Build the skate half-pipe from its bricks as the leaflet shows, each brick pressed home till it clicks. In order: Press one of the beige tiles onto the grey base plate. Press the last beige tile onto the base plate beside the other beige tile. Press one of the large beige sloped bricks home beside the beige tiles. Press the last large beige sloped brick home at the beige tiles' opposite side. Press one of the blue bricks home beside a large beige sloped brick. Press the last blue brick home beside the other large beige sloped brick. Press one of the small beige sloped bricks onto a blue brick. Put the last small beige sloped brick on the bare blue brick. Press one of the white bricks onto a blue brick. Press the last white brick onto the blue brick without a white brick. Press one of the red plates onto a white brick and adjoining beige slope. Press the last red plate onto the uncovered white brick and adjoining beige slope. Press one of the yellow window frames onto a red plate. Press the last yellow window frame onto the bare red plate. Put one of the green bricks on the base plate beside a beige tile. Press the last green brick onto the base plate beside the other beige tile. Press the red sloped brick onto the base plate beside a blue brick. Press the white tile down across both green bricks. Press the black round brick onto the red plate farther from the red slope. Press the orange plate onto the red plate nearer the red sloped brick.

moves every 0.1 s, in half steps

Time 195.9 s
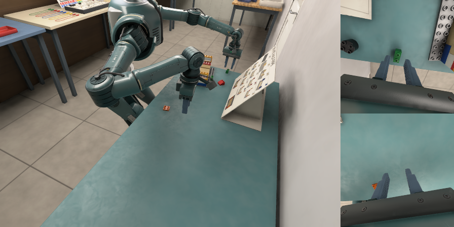C541 R521623397501600500474501404038e453584368 L605650544500600501412500547033e539582576

L499516498
L500532497500502500489
L500536497
L500530500
L500516500
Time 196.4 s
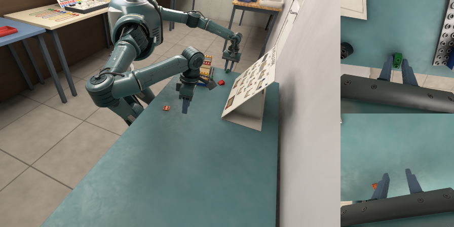C541 R521623397501600500474501404038e453584368 L605656543500600501412500547022e539586574

hold
hold
L500500500500500500486
hold
hold
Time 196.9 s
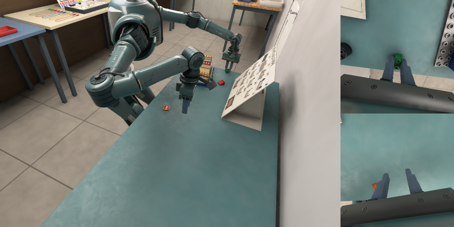C541 R521623397501600500474501404038e453584368 L605657543500600501412500547015e539586574

hold
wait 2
L485474493500494500500
L468452486500490500500
L441454476500484500500
L418476468498480501500
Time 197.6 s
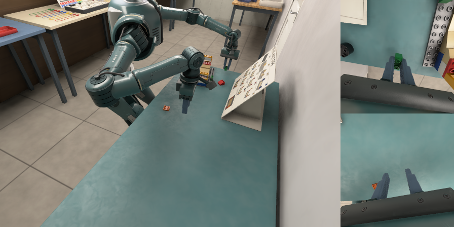C541 R521623397501600500474501404038e453584368 L599650540501600501409500541015e538581581

L407492464498478501500
L409502462501478502500e487490534
L425514468501482502500e493496517
L446520477500486503500e497500507
L472516488e498504504
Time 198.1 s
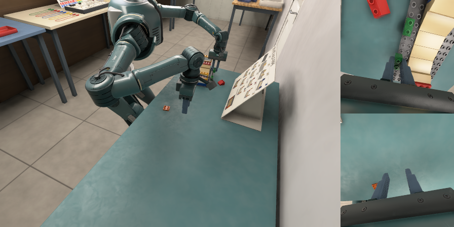C541 R521623397501600500474501404038e453584368 L578651531500600501403500525015e535580590

Le500502500
L499500498500500500500
hold
hold
L502508499
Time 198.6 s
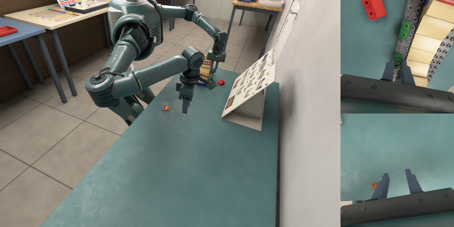C541 R521623397501600500474501404038e453584368 L577652531500600501403500524015e535580590

L500516497
L500516497500502500500
L502510499
L500510500
L500514500
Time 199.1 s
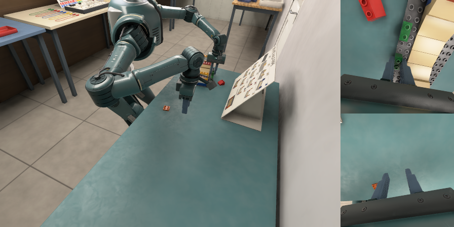C541 R521623397501600500474501404038e453584368 L577655530500600501403500525015e535581589

L500514500
L500512500
hold
hold
L500506500
L500502500
L500500500
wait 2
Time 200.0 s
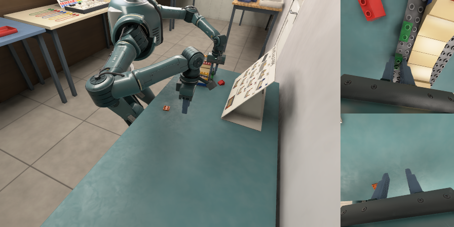C541 R521623397501600500474501404038e453584368 L577655530500600501403500525015e535582589

L500500500500500500510
L500500500500500500506
hold
hold
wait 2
L500478500500494500500
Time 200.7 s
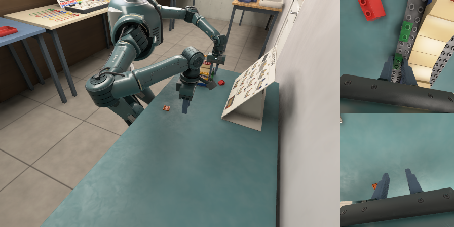C541 R521623397501600500474501404038e453584368 L577655530500600501403500524021e535582589

L500458500500486500529
L500462497500474500500
L501482494500466500500
L503494490500462500500
L503496490500460500500
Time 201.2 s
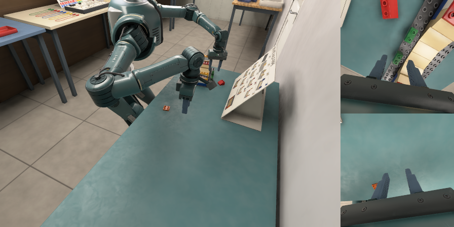C541 R521623397501600500474501404038e453584368 L578648529500600501400500497050e535579589

L503496490500460500500
L504498492500462500500
L504498492500462500500
L503498490500460500500
L503498490500460500500
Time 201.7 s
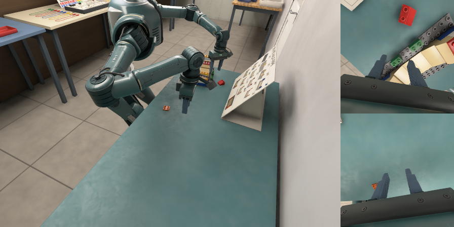C541 R521623397501600500474501404038e453584368 L579648527500600501408500461050e536579586

L505498489500462500500
L505498489500462500500
L503498490500462500500
L503498490500460500500
L503498490500460500500
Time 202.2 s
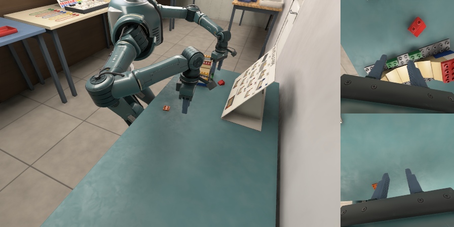C541 R521623397501600500474501404038e453584368 L580647524500600501428501431050e537579584

L505500489500462500500
L505500489500462500500
L503498490500462500500
L503498490500460500500
L503500490502460499500
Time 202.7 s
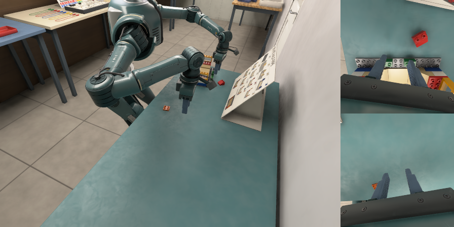C541 R521623397501600500474501404038e453584368 L581647521500600501457501410050e538580581

L503500490502462499500
L503500490500462500500
L505500489500460500500
L505500489500460500500
L505498489499462498500
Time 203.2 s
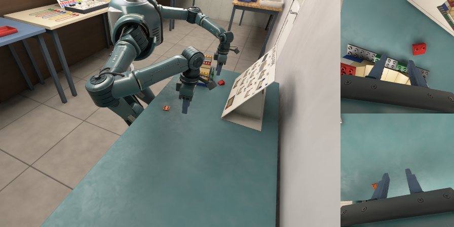C541 R521623397501600500474501404038e453584368 L582647519500600501492501400050e539580578

L503500490499462498500
L503500490500462500500
L505500489500460500500
L505500489500460500500
L503500490500462500500
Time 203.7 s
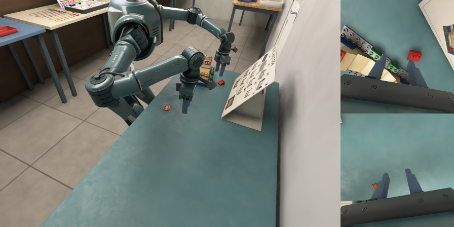C541 R521623397501600500474501404038e453584368 L583647516500600501528501404050e539580575

L503500490500462500500
L505500489500462500500
L505500489500460500500
L503502490500460500500
L504502492500462500500
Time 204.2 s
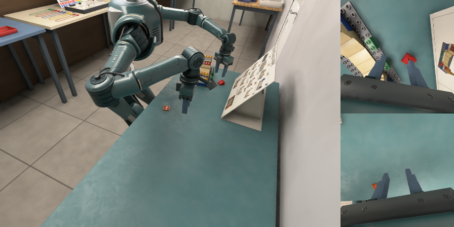C541 R521623397501600500474501404038e453584368 L584647513500600501560501420050e540581572

L503502490500462500500
L503500490500462500500
L503500490500460500500e502496489
L505502489500460500500e500496490
L505502489500462500500e500498490
